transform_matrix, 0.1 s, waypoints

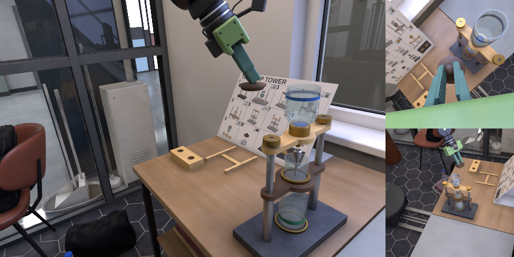R 1019 -90 337, 45 -26 -85, -51 -86 0, 16. Base. Camera 625 -455 445, 49 79 -37, 83 -55 -8
matrix: 0.732 -0.512 0.449 1.019 -0.439 -0.859 -0.264 -0.090 0.521 -0.004 -0.853 0.337; gripper: 0.016
base: 0.000 0.000 0.000

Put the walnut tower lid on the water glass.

matrix: 0.735 -0.501 0.457 1.021 -0.426 -0.865 -0.264 -0.124 0.528 0.000 -0.849 0.370; gripper: 0.008
base: 0.001 0.000 0.000
